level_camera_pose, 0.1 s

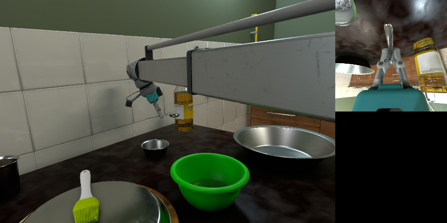R -36 198 827, 38 92 8, -25 2 97, 5. Camera 1076, -1 22 98, 100 5 0
R491549457538592508475502597005

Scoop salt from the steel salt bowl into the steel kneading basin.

R487551454528596497492505600000
